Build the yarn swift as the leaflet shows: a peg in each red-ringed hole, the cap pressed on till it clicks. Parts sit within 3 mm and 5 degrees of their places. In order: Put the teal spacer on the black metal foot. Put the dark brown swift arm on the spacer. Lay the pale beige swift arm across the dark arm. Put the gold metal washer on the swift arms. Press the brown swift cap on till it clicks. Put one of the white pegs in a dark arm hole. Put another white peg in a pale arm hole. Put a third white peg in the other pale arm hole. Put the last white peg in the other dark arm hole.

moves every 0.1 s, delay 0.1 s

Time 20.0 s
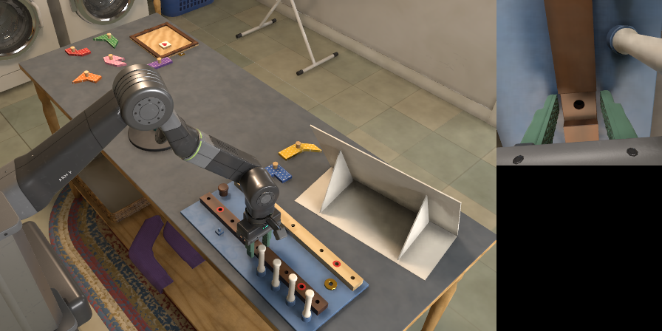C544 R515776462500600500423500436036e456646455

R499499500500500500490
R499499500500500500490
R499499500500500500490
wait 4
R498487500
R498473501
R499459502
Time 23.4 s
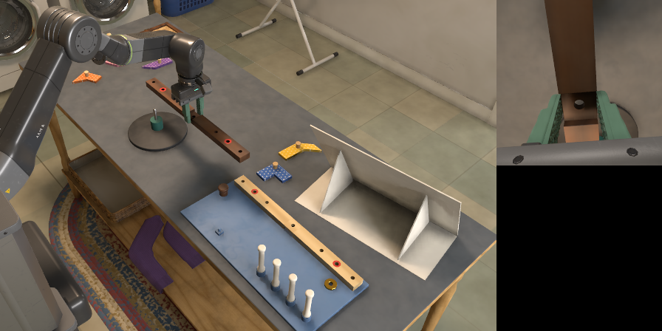C544 R463739560500600499424500435036e409635499

R454501528
R453500527
R451500525
R450501523
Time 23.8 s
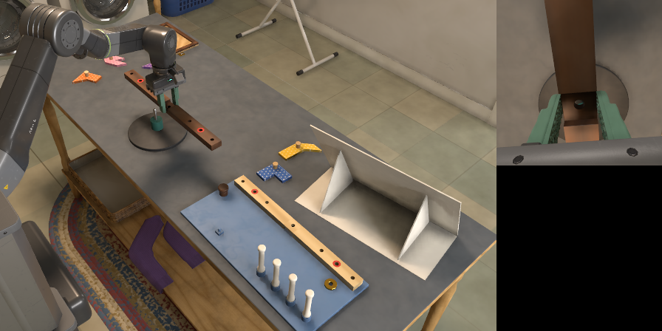C544 R443740573500600499424500436036e398637505

R453502520501499500500
R466510514
R480517507
R492513502
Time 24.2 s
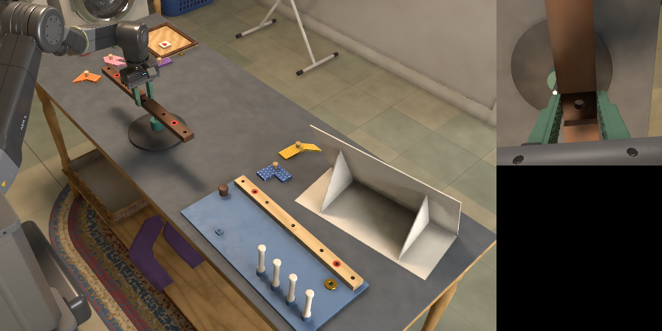C544 R425744581500600500424500435036e390639509

hold
hold
hold
hold
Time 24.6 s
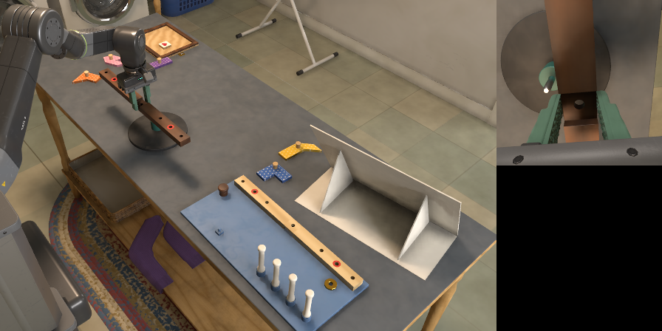C544 R424746581500600500424500435036e389640509

R501498498
hold
R501498498
hold
hold
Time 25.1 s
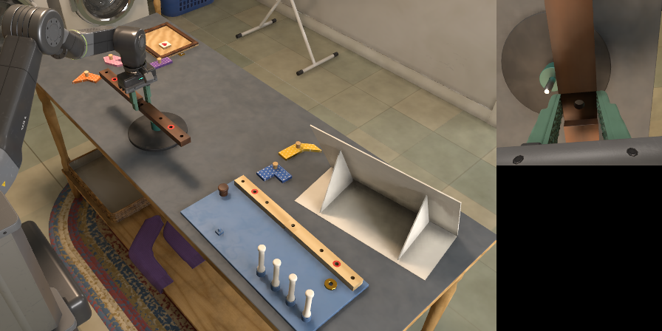C544 R425746581500600500424500435036e390640509

hold
R508498505
R515499511
R518504514
R516509513
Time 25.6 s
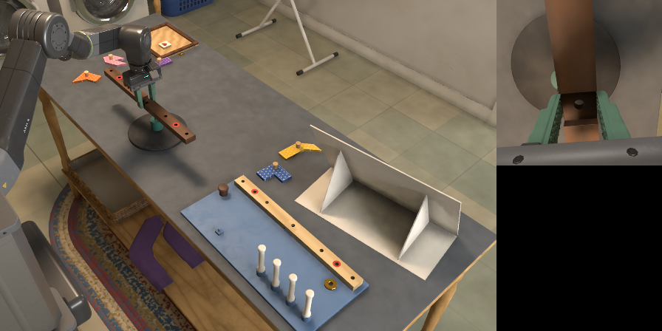C544 R430747585500600500424500435036e393645511

R510513507
R504514502
R500512499
R499512499
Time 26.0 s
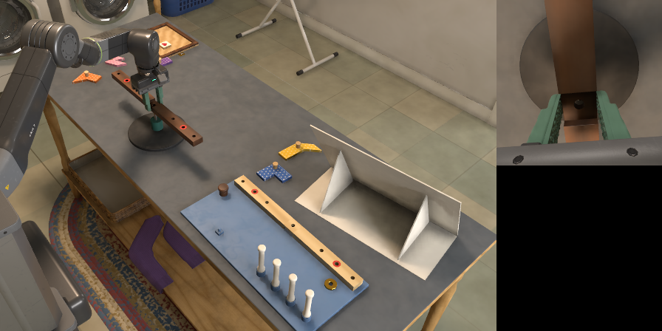C544 R432754587500600500424500435036e394652514

R499516499
R499521499
R498519499
R498513499
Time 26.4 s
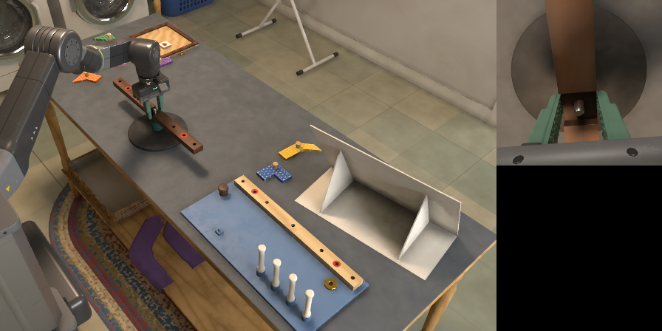C544 R432762587500600500424500435036e395657516

R499506499
hold
hold
R499499499500500500518
hold
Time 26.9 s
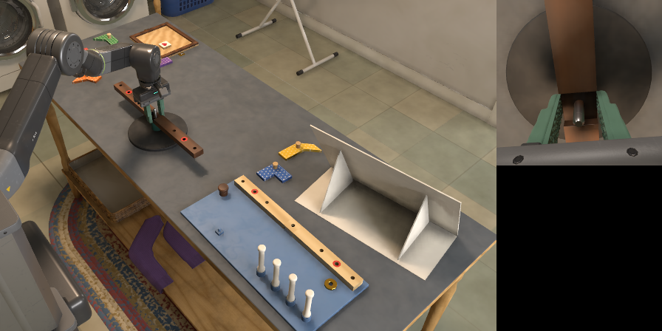C544 R432764587500600500424500435036e395658516

hold
hold
hold
hold
R500484498
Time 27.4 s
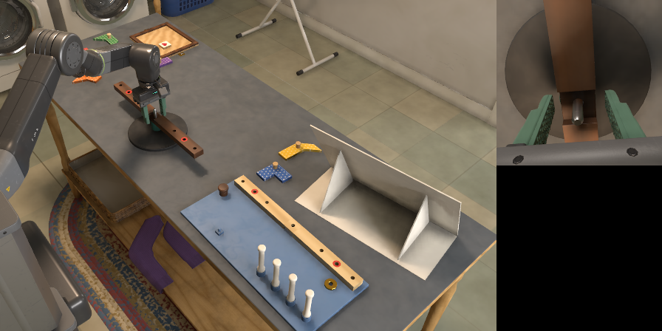C544 R432764588500600500424500435054e395658516

R501468497
R508457491
R516458482
R527470472
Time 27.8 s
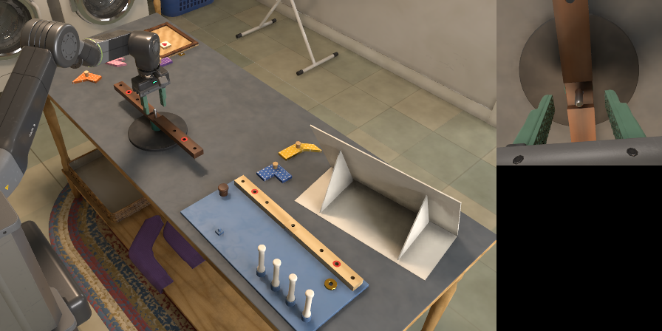C544 R436749584500600500424500435054e396647511

R535486464
R538498460
R538503460500501500500
R539506459
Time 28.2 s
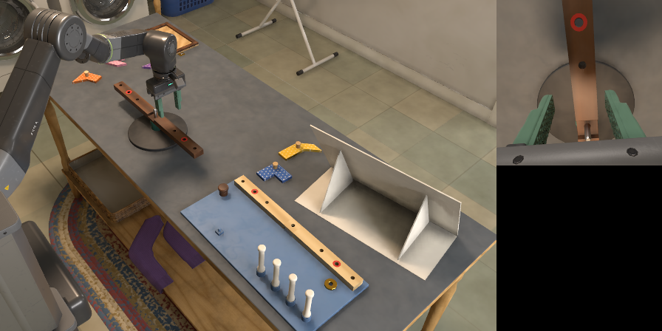C544 R452746568500600500424500435054e405639503

R539506459
R539506460
R538506460
R538505460
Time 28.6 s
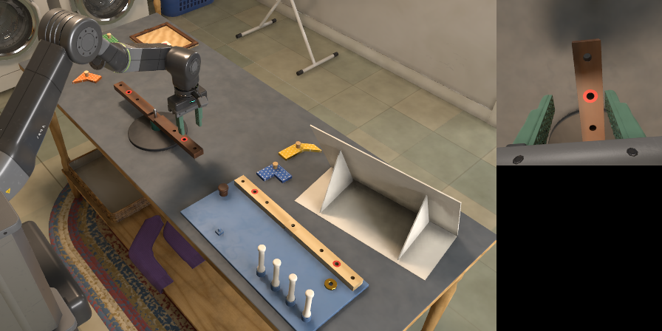C544 R469749551500600500424500436054e416637496

R539505460
R539506460
R538507460
R538506460
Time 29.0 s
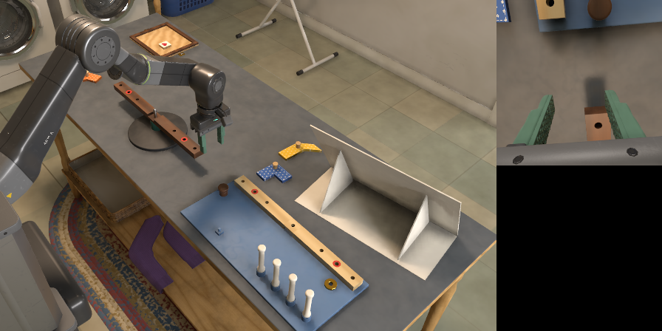C544 R486752533500600500424500436054e427638488

R538506460
R538506461500501500500
R539506461
R539505460
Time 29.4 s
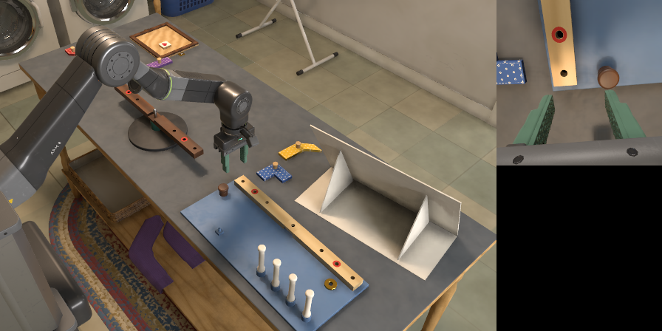C544 R506755514499600501423500436054e438641480

R538506460
R538506461
R538506461
R538506461499501499500
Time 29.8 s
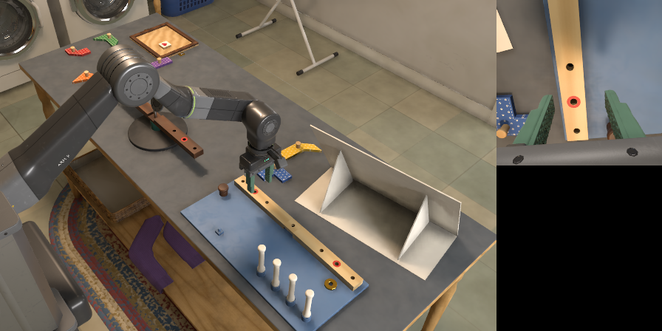C544 R521758499499600500423500436054e449647471

R536507463
R528510470
R519513479
R509508490
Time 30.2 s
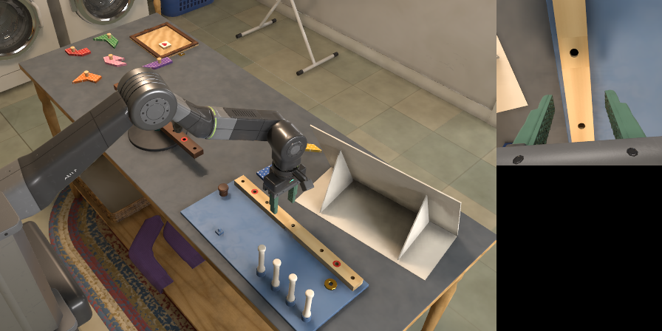C544 R535763485499600500422499437054e457656465

hold
R498499501
hold
hold
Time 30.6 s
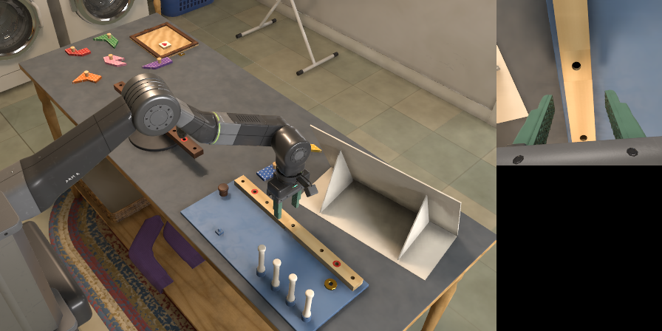C544 R535763485500600500422500437054e458657464

hold
R498499501
R497499501
hold
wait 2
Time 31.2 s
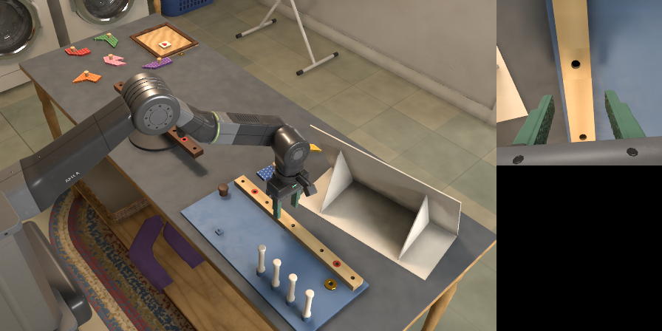C544 R534763485500600500422500437054e457657465

R499512501
R499524501
R499529501
R499525501
R498515500
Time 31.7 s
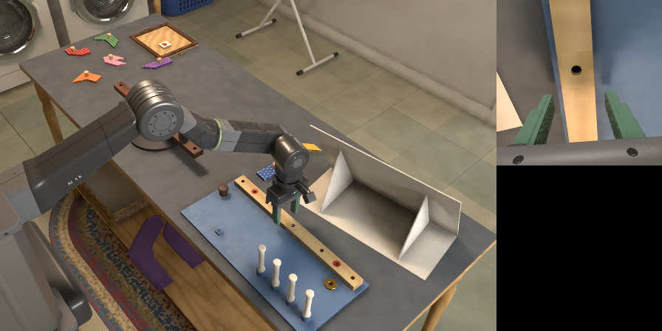C544 R535773486500600500422499437054e460665466

R498504500
hold
R499499500500500500460
R499499500500500500460
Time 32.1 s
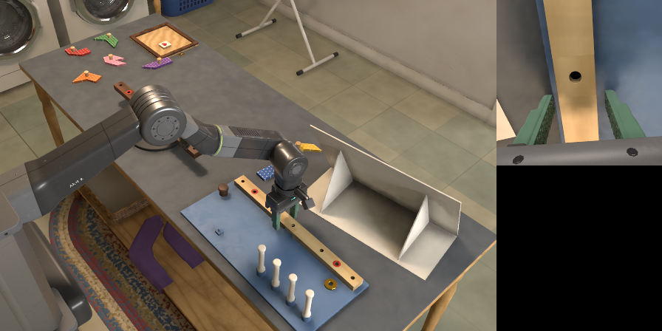C544 R534776486500600500422500437054e460665466

R499499500500500500460
R499499500500500500460
R499499500500500499490
R499499500500500499490
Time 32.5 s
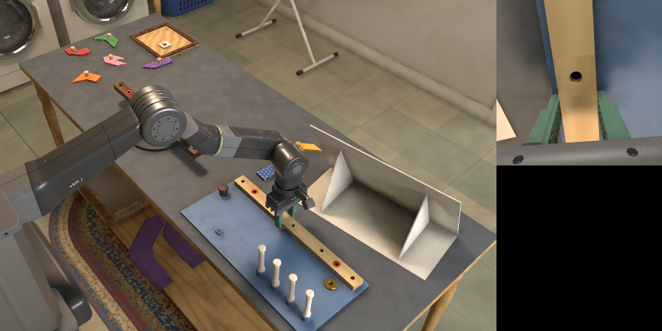C544 R534776486500600500422499437035e460665466

R499499500500500500490
hold
hold
hold
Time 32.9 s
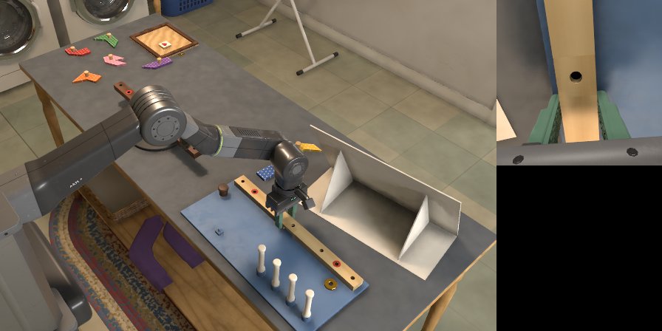C544 R534776486500600500422500437035e460665466

hold
R498487500
R498473501
R497457503500501499500
R493449506500503500500
R488446512500505500500
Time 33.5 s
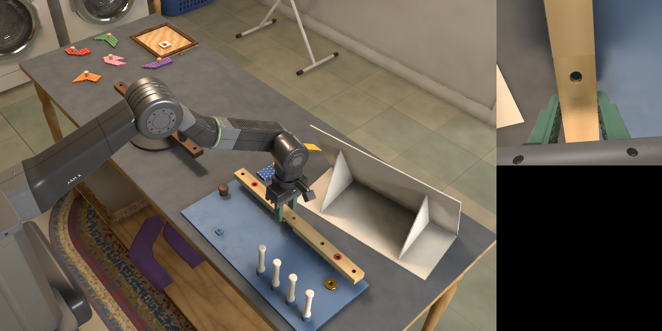C544 R534763487500600500422500438035e456654465

R483450517500507500500
R477456525499510500500
R471464531499514500500
R466475537500516500500
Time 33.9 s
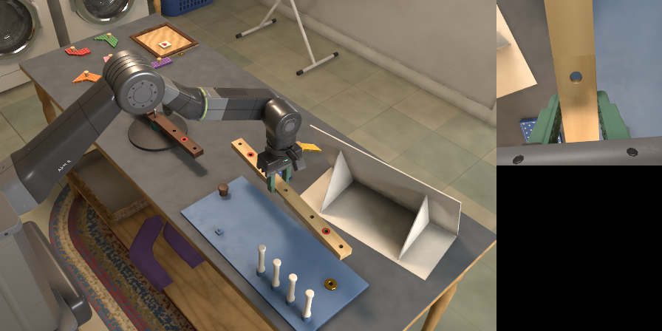C544 R526743495500600500414500449035e446640468

R464485539500517500500
R463493540500517500500
R462499541500517500500
R461502542500518500500
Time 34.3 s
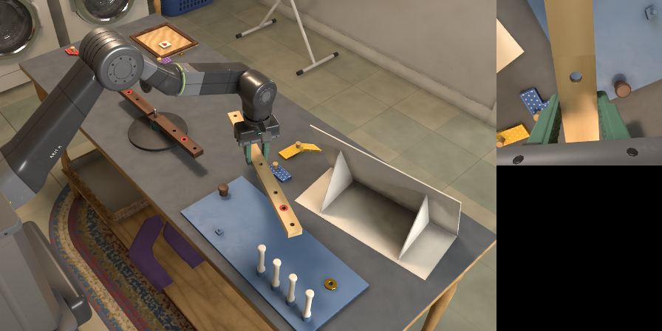C544 R510738513500600500403500474035e436634476

R462503542500518500500
R462503541500518501500
R462504541500518501500
R462504541500518500500
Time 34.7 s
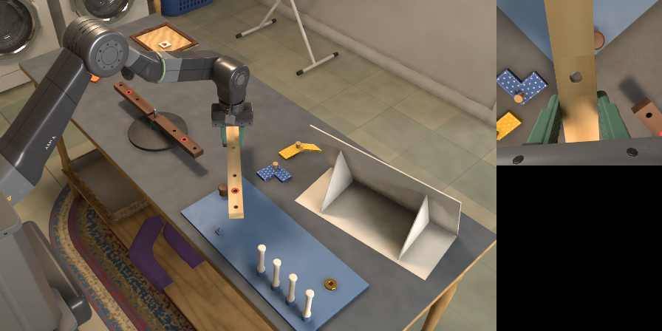C544 R494740531500600500400500502035e427635486

R462504540500517500500
R463504540500517500500
R463504541500518500500
R462504541501518500500
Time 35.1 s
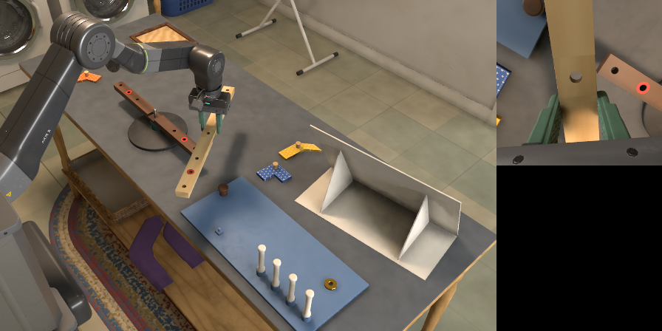C544 R478742549500600499405500530035e418637495

R462503540501518500500
R462504540500518500500
R463504541500518500500
R463504541500518500500
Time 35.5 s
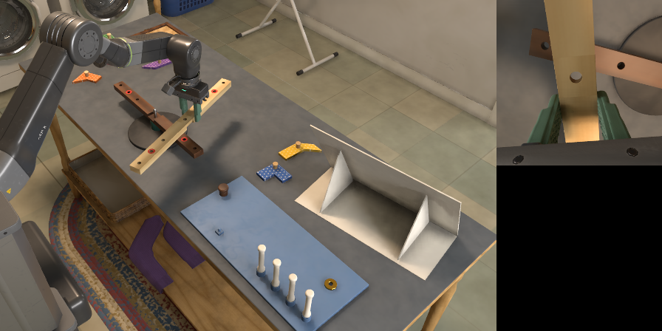C544 R461744567500600500417500556035e409643504

R464503538500517501500
R469503532501514500500
R477502524501510500500
R488500512500506500500
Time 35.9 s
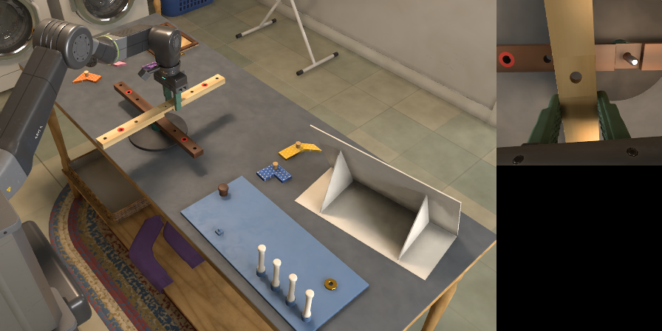C544 R447747583500600500433500574035e401651511

hold
R500498499
hold
hold
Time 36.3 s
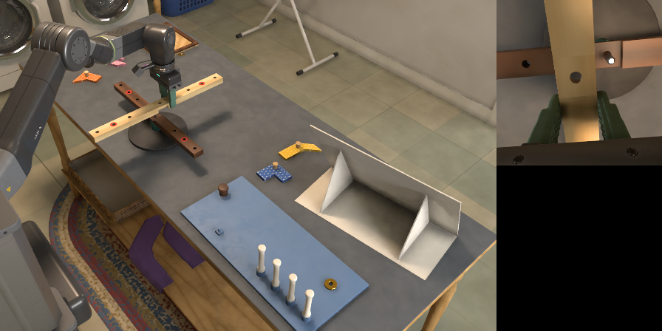C544 R445747585500600500435500576035e401652512

hold
R500498498
R501497497
hold
R500498498
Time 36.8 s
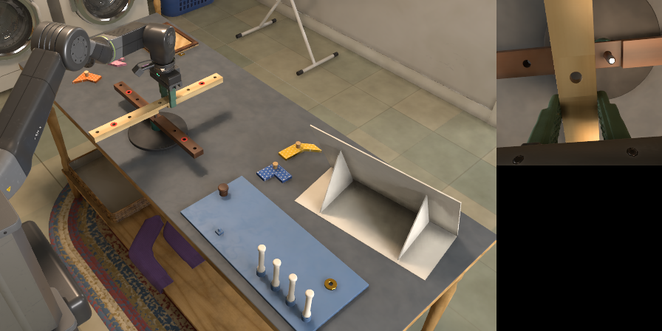C544 R445746585500600500435500576035e401651512

hold
hold
R492498507500500501500
R486499515
R484505517
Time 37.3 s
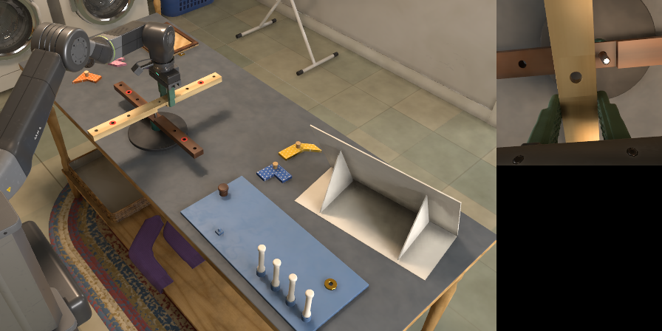C544 R442747589499600500435500576035e400654513

R486511514
R491515508
R497517502
R499515499
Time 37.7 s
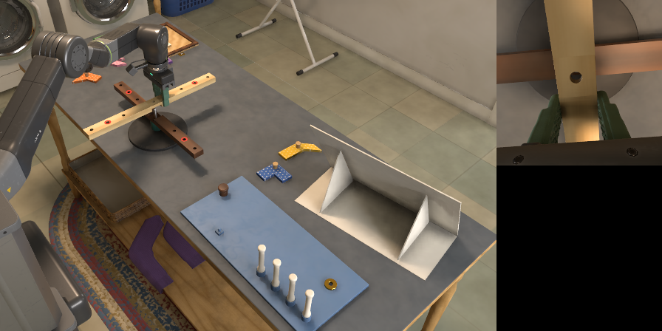C544 R439753593499600500435500576035e398661517

R499512498
R498509499
R499509499
R499510499
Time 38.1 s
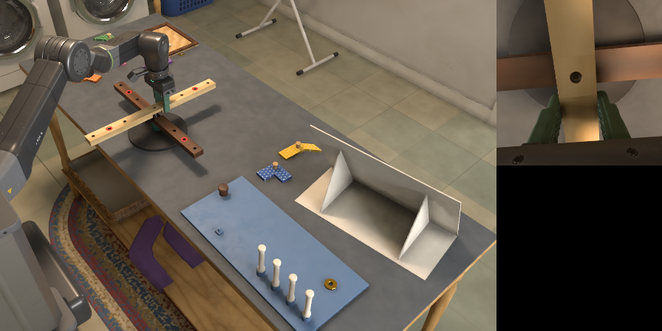C544 R438759593499600500435500576035e398664517

R499510498
R499510498
R499509499
R499505499
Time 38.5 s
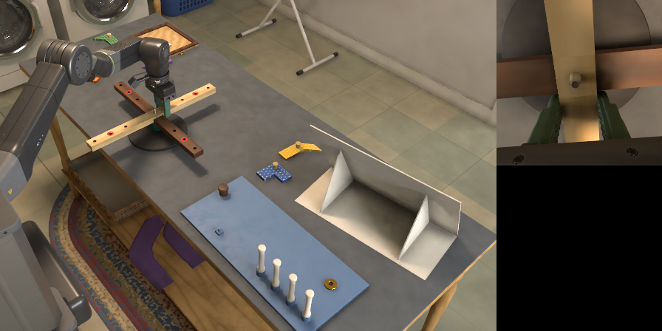C544 R438764593500600500435500576035e398667518

hold
hold
R499499498500500500518
hold
hold
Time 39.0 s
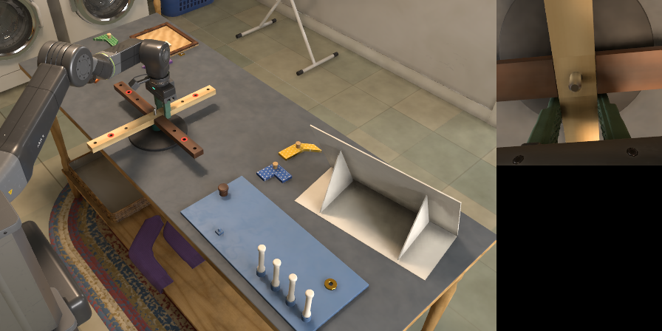C544 R438764593500600500435500576036e398667518

hold
R500499499
hold
hold
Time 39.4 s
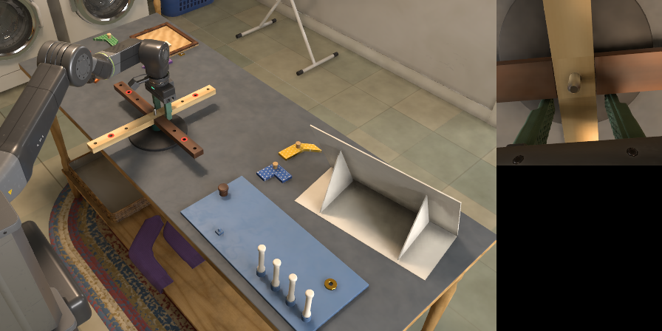C544 R438764593499600500435500576053e398668518

hold
R500484498
R501468497
R504455494501501500500
R508452487500502500500
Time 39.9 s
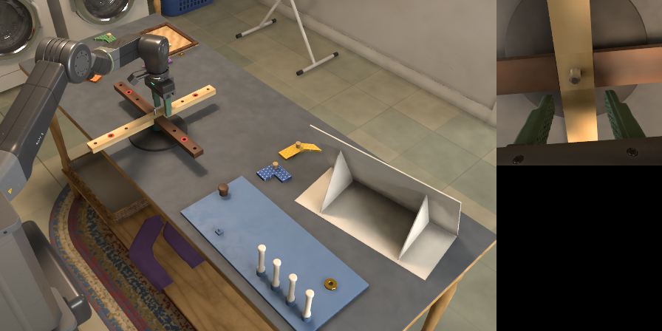C544 R438756593499600500435500576053e398659516

R517456476500503500500
R525467467500504500500
R530482460500506500500
R532495456500506500500
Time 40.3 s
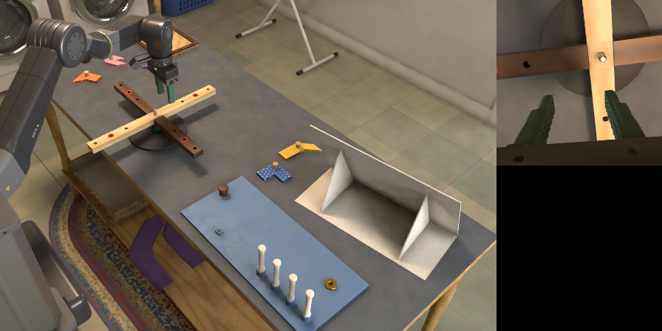C544 R447739582500600501439499579053e403644507

R533503455500506500500
R534506455500506500500
R533507456499506500500
R533507456499507500500
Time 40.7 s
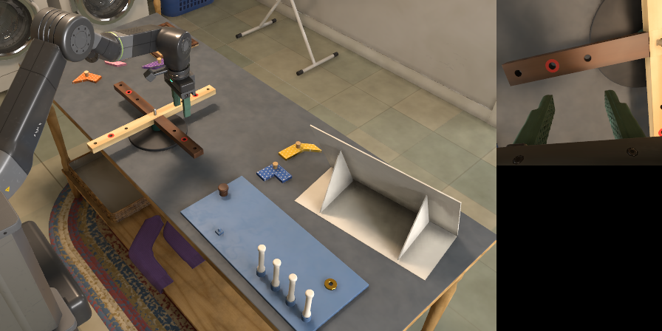C544 R462741562499600501447499585053e411637499

R533506455500507500500
R533506455500506499500
R533507455500506499500
R533507456500506500500
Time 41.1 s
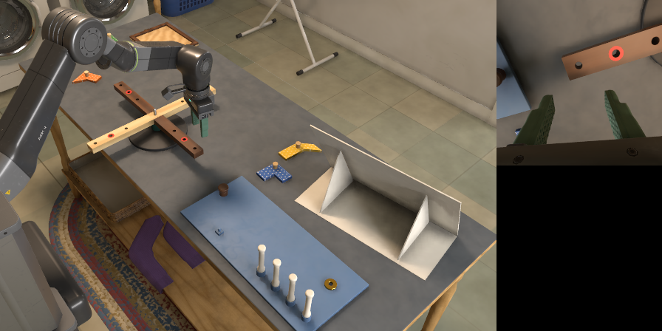C544 R477744543500600500455500590053e421633490

R533507456499506500500
R533507456499507500500
R533507456500507500500
R533507456500506499500
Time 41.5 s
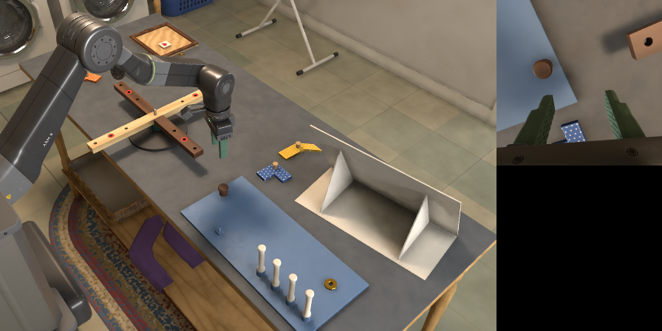C544 R492748524499600500465500594053e431634482

R532507456500506499500
R532506456500506500500
R533506456500506500500
R533507456499506499500
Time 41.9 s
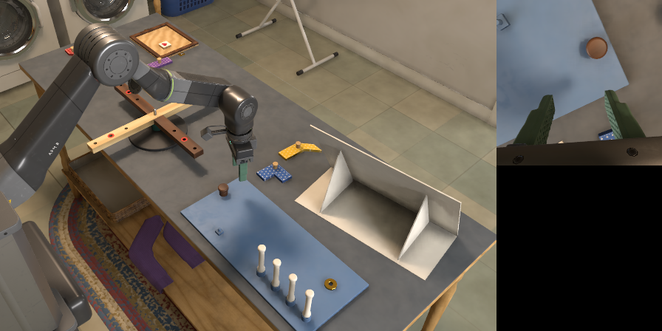C544 R506751505499600501474499596053e441636472

R532507457499507499500
R532507457500507500500
R532508456500506500500
R533507456500506499500
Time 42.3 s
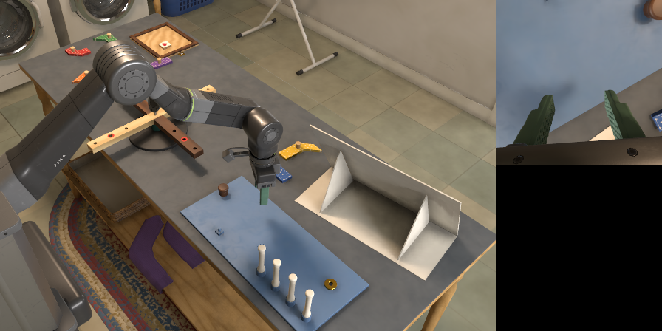C544 R521755486499600500483499599053e451642463

R532507457500506499500
R532506457500506500500
R532507457499507500500
R532507457499507499500
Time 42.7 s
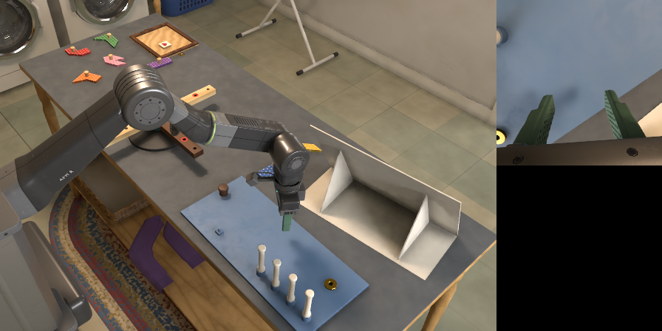C544 R536758467499600501493499600053e460651453

R532507457500506499500
R533506456500506499500
R532507456500506500500
R530508459500506500500
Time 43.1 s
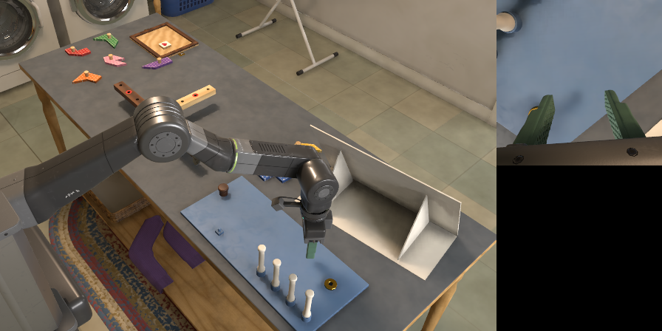C544 R551761448500600500502500600053e468664442

R524511468500505499500
R516513478499503499500
R507508489
R501502497
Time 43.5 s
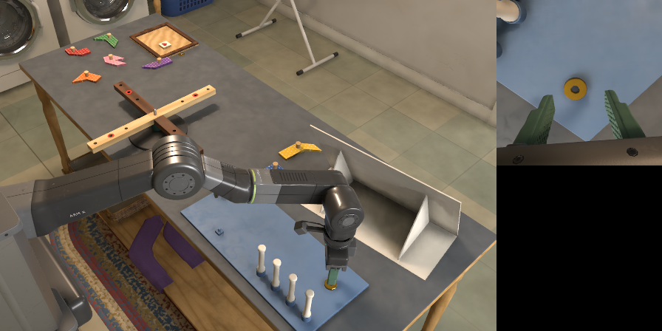C544 R561766435499600500508500600053e472679436

hold
hold
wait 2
R498499501
R497499501
